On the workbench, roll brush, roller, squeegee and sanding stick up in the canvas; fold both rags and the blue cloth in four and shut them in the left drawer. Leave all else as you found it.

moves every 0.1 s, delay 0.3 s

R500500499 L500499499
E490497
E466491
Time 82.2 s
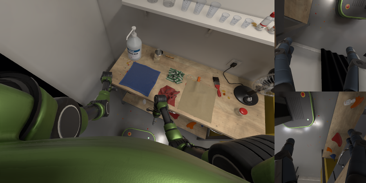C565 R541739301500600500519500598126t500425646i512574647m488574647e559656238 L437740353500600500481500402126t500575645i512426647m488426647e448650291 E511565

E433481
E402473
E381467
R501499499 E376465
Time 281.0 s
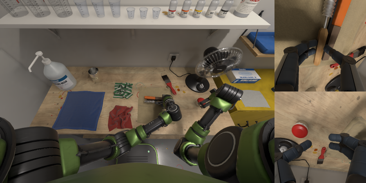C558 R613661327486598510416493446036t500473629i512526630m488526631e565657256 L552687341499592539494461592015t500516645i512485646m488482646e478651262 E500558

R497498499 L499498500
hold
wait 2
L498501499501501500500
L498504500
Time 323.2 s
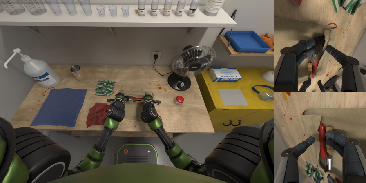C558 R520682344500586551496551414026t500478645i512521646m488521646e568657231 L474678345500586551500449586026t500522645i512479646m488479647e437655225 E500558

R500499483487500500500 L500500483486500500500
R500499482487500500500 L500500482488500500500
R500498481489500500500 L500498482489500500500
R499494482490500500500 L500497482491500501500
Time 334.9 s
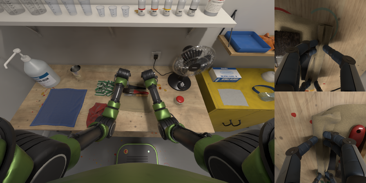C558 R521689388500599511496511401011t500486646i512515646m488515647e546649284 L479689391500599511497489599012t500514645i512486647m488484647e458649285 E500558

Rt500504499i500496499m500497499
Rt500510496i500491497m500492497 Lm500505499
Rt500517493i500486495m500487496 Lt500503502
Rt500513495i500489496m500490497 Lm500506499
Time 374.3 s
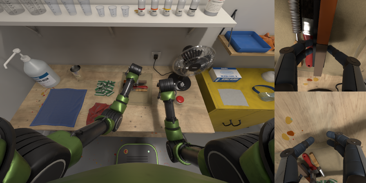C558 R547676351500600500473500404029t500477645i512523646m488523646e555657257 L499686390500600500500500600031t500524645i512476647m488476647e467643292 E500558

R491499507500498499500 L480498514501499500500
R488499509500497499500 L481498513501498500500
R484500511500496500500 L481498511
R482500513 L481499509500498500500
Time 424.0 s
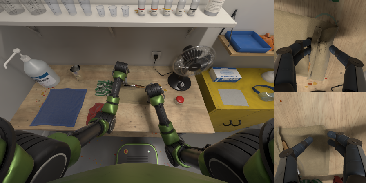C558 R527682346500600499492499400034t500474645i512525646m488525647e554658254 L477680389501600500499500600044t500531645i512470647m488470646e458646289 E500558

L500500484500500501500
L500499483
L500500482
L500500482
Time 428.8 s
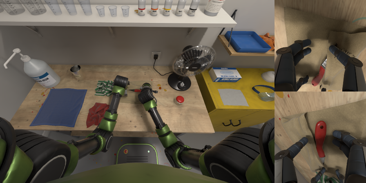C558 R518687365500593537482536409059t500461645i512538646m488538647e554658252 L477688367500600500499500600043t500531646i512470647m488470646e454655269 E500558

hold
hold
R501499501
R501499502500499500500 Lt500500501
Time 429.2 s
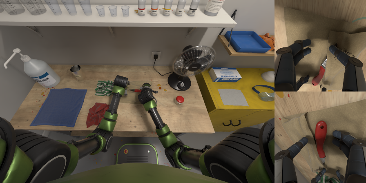C558 R518687365500593538482537409059t500461645i512538646m488538647e554658252 L477688367500600500499500600044t500531645i512470647m488470646e454655269 E500558

R501499505500498499500
R502500506
R502500507500498499500
R502500507500497499500
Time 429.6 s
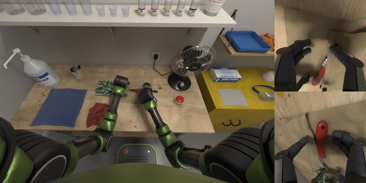C558 R519687366500593538482537409059t500461645i512538646m488538647e554658252 L477688367500600500499500600044t500531645i512470647m488470646e454655269 E500558

R502499508500497499500
R502499508500497499500
R501499508500498499500
R501500508500498499500
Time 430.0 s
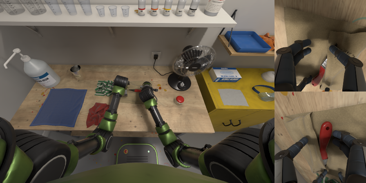C558 R519688368500593537486537408059t500461645i512538646m488538647e553658254 L477688367500600500499500600044t500531646i512470647m488470646e454655269 E500558

R501500507500498499500
R501499506500498499500
R501499504 Lt500500499
R500499503
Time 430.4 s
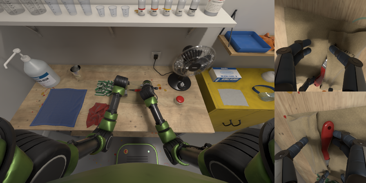C558 R520688371500593537488537408060t500461645i512538646m488538647e552657256 L477688367500600500499500600044t500531646i512470647m488470646e454655269 E500558

R500499501500499500500
R500499500
hold
hold
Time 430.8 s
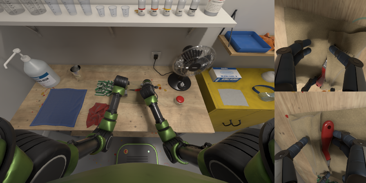C558 R520688373500593537490537408060t500461645i512538646m488538647e552657258 L477688367500600500499500600043t500531645i512470647m488470646e454655269 E500558

R500500500 Lt500501501
R500500502
R500499503
R500499504
R501499505501499499500
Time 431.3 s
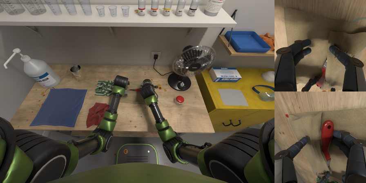C558 R520688374500593537491537407060t500461645i512538646m488538647e552657258 L477688367500600500499500600044t500531645i512470647m488470646e454655269 E500558

R501499505
R501499504
R500499504
R500499503
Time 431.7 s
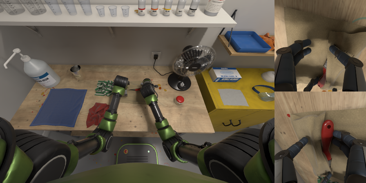C558 R520688376500593537492537408060t500461645i512538646m488538647e551657259 L477688367500600500499500600044t500531646i512470647m488470646e454655269 E500558

R500499502
hold
hold
hold
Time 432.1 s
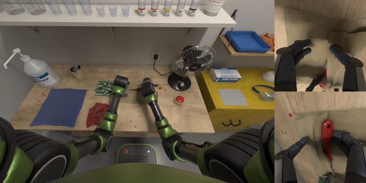C558 R520687377500593538492538408060t500461645i512538646m488538647e551657261 L477688367500600500499500600044t500531646i512470647m488470646e454655269 E500558

R500497497499500500500t500508500i500492500m500492500 L499498496t500495500i500506500m500504501
R501494493498499500500t500512500i500488500m500488500 L498496494
R501491488496499500500t500512500i500488500m500488500 L497494491501499500500t500495500m500505500
R502490484494500500500t500503500i500498500m500497500 L496493489t500496499i500503499
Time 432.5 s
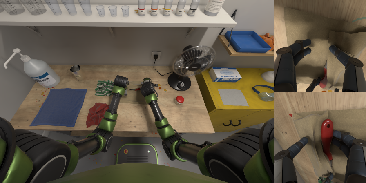C558 R520687377500593538492538408059t500461645i512538646m488538647e551657261 L477688366500600500499500600044t500531646i512470647m488471646e454655269 E500558

R502491481493500500500t500514496i500490498m500489497 L495493488t500487496i500510497m500510497
R503492480493500500500t500502500i500498500m500499500 L494493489t500496499i500504499m500504499
R504494479493500500500t500512497i500490498m500490498 L493494490t500490497i500508498m500508498
R504495479493500500500t500497502i500499501m500501501 L493495491t500505502i500496501m500497501
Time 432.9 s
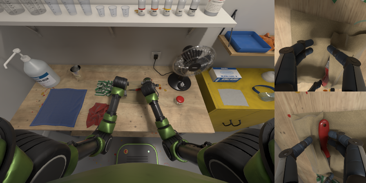C558 R521685373500594533493533406037t500472645i512528646m488527647e551657260 L476687364500600501498499600032t500525645i512476646m488476647e453655266 E500558

R504496479493500500500t500507499i500495499m500494499 L493496492t500506502
R504496479494500500500t500495502i500502501m500503501 L493496492i500495502
R504496479494500500500i500502501 L493496491
R505497479493500500500 L493497490
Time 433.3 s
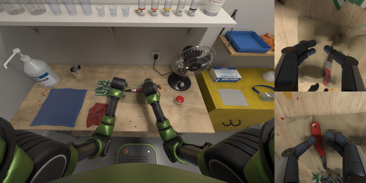C558 R522683366500597525493525403023t500480644i512521646m488521646e552657258 L474685360500600501498499600021t500519644i512481645m488480645e452656263 E500558

R504498479492500500500 L493498490
R504500479492500500500 L492499490
R504502480492500500500 L492500490
R504504480491500500500 L492502489500499500500
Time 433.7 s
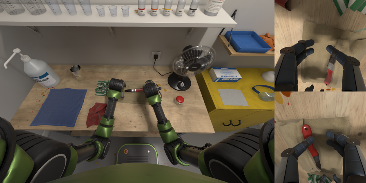C558 R523682359500599517493517402028t500477646i512522647m488522646e553657256 L471684358500600501498499600030t500524645i512477647m488478646e451657261 E500558

R503505483492500500500 L493504490
R502506485493500500500 L494505491
R501506489494500500500 L496505493
R501506492 L497503495
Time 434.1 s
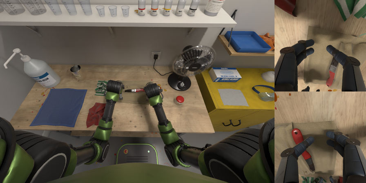C558 R525683352500600507493507401029t500476646i512522647m488523646e554658255 L468684354500600501498499600030t500524645i512477647m488478646e450657257 E500558

R501504496497500500500 L498502497
L499501498500499500500
hold
R500499499
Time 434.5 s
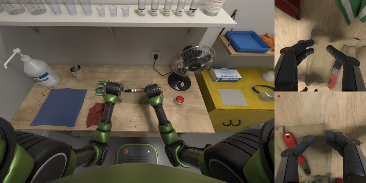C558 R525685348500600501493501400029t500476646i512522647m488523646e554658254 L467686352500600501497499600030t500524645i512477647m488478646e449658255 E500558

hold
L501499499t500504500i500496500m500495500
R502497499501501500500 L503496501501501500500t500513500i500487500m500487500
R505494499 L505493504502501500500t500517500i500482500m500482500
R508491500501502500500 L509491507504501500500i500486500
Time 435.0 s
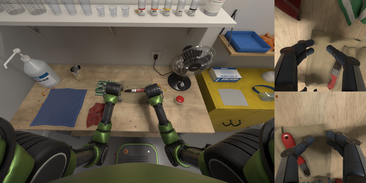C558 R525685348500600499493499400029t500476646i512522647m488523646e554658255 L467686352500600501497499600030t500524645i512477647m488477646e449658254 E500558

R511490501501502500500 L513490509505501500500m500492500
R513490501500503500500 L516491511505501500500
R514491501500504500500 L517492512505502500500
R514492501500504500500 L517494513505501500500
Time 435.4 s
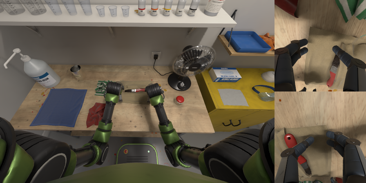C558 R527683348500600500491500400029t500476646i512522647m488523646e554658254 L469684354500600503498497600063t500540645i512461647m488461646e450658255 E500558

R514493502 L517495512505501500500
R513493502500503500500 L517496512505501500500
R512494502500503500500 L518496512505501500500
R512494502500503499500 L518497512505500500500
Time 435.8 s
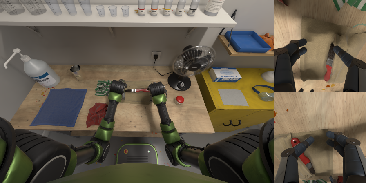C558 R532681349500600500487500401029t500476646i512522647m488523646e554658255 L475682359500600509499491600065t500542645i512459647m488459646e451657258 E500558

R512495502500502499500 L518498512505500500500
R512495502500502500500 L518498512505500500500
R511496502500502500500 L518498512504501500500
R511496501500503500500 L518498512505501500500
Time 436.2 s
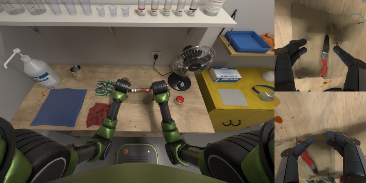C558 R536679350500600500484500401029t500476646i512522647m488523646e554657256 L481681363500599515500485599065t500542645i512459647m488459646e453657261 E500558

R511496501500503500500 L518499512505501500500
R511496501500504500500 L517499512506500500500
R511497500500504500500 L516502512507500500500
R510498500 L513507511507500500500
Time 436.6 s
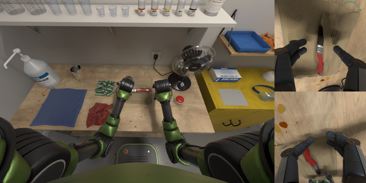C558 R540677351500600500481500402029t500476646i512522647m488523646e555657257 L487680368500598520501480598065t500542645i512459647m488459646e455656263 E500558

R508499499 L510513509506501500500
R506499499501501500500 L505515505504500499500
R504500499 L502516502503500499500
R503500499500501499500 L500513500
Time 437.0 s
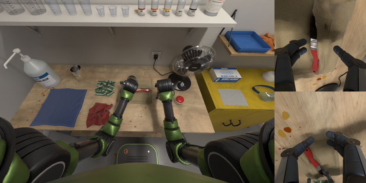C558 R544677351500600500477500403029t500476646i512522647m488523646e555657257 L492682373499596528501472596065t500542645i512459647m488459646e457655265 E500558

L499510499
R501499499500501500500
R500499499
hold
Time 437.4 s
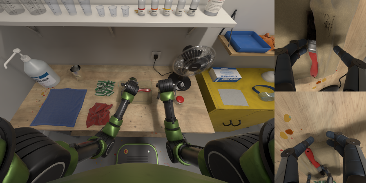C558 R546677351500600501476501403029t500476646i512522647m488523646e555657257 L493687374500595531501469595065t500542645i512459647m488459646e456656264 E500558

hold
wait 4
L500499499498500500500
L500500499496500500500
L500500500495500500500
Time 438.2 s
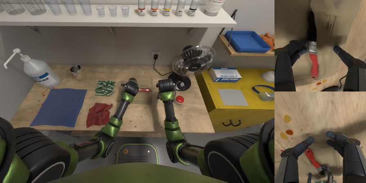C558 R546677351500600501475501403029t500476646i512522647m488523646e555657257 L493688374500595531501469595065t500542645i512459647m488459646e456656263 E500558

L499501500495500501500
L500500500496500500500
L500500499
hold
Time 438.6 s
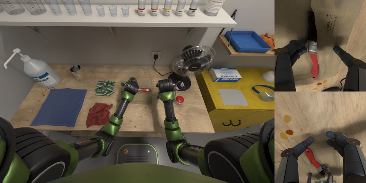C558 R546677351500600501475501403029t500476646i512522647m488523646e555657257 L493688374500596527501473596065t500542645i512459647m488459646e457655265 E500558

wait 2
Lt500496500i500504500m500504500
Lt500495500i500505500m500505500
Lt500495500m500505500
Lt500495500i500505500m500505500
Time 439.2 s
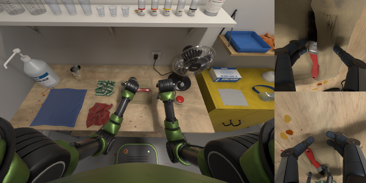C558 R546677351500600501475501403029t500476646i512522647m488523646e555657257 L493689374500597524501476597065t500542645i512459647m488459646e457655267 E500558

Lt500495500i500505500m500505500
Lt500495500i500505500m500505500
Lt500495500i500506500m500505500
Lt500495500i500506500m500505500
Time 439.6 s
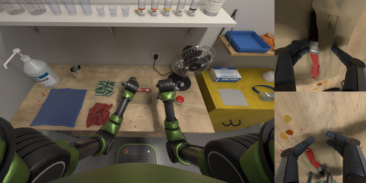C558 R546677351500600501475501403029t500476646i512522647m488523646e555657257 L493689374500597524501476597054t500535645i512465647m488465646e457655267 E500558

Lt500495500i500500499m500499500
Lt500496499i500504499m500503500
L499500499t500493498i500506498m500505499
L499500498
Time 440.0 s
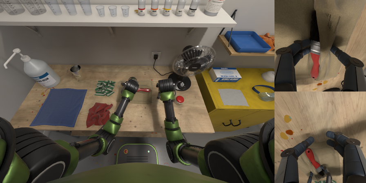C558 R546677351500600501475501403029t500476646i512522647m488523646e555657257 L493689374500597524501476597048t500533646i512468647m488468647e457655267 E500558

Li500506499
L499501498
L499501498
L499501497t500494499
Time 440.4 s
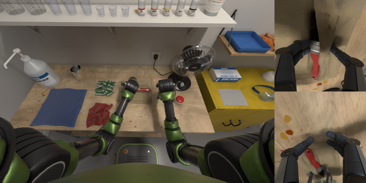C558 R546677351500600501475501403029t500476646i512522647m488523646e555657257 L493688374500597524501476597046t500532645i512469646m488468646e457655267 E500558

hold
hold
hold
hold
L500500498
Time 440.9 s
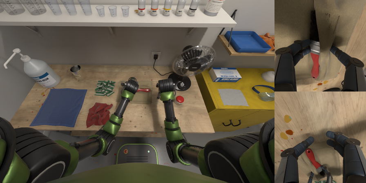C558 R546677351500600501475501403029t500476646i512522647m488523646e555657257 L493688374500597524501476597046t500532645i512469646m488469646e457655266 E500558

L500498498
L500496498
L500494499
L500493500499500501500
L500492500498500501500t500495499i500504500m500503500
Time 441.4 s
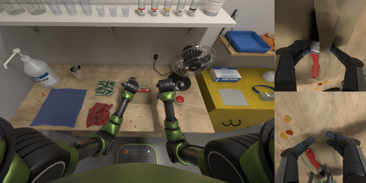C558 R546677351500600501475501403029t500476646i512522647m488523646e555657257 L493688373500597524501476597045t500532645i512470646m488469646e457655266 E500558

L500493501497500500500t500496500i500504500m500503500
L500494501t500495500i500504500m500504500
Lt500495499i500504499m500504499
L500497500499500500500t500497501i500503501m500503501
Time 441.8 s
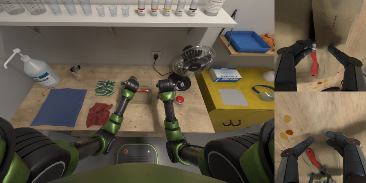C558 R546677351500600501475501403029t500476646i512522647m488523646e555657257 L493686373499598522501478598036t500527644i512474646m488473646e458655267 E500558

Lt500498501i500503501m500503501
Lt500498501i500503501m500503501
Lt500496500i500505500m500505500
Lt500496500i500505500m500505500
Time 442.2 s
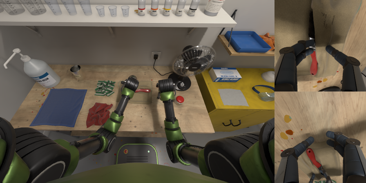C558 R546677351500600501475501403029t500476646i512522647m488523646e555657257 L493685374500598520501480598028t500522645i512478646m488476646e458654269 E500558

Lt500496500i500505500m500505500
Lt500496500i500505500m500505500
Lt500496500i500505500m500505500
Lt500496500i500505500m500505500
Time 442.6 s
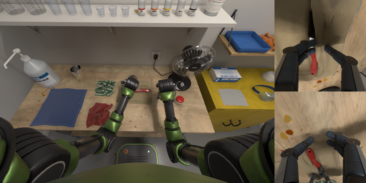C558 R546677351500600501475501403029t500476646i512522647m488523646e555657257 L493685374500598520501480598019t500518645i512483647m488482647e458654269 E500558

Lt500496500i500505500m500505500
Lt500495500i500505500m500505500
Lt500495500i500505500m500505500
Lt500495500i500506500m500505500
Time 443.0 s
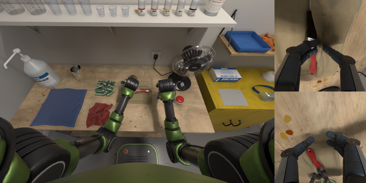C558 R546677351500600501475501403029t500476646i512522647m488523646e555657257 L493685374500598520501480598010t500514645i512488647m488487647e458654269 E500558

Lt500494500i500506500m500505500
Lt500494500i500506500m500506500
Lt500498499i500506499m500506499
Lt500494497i500504498m500504498
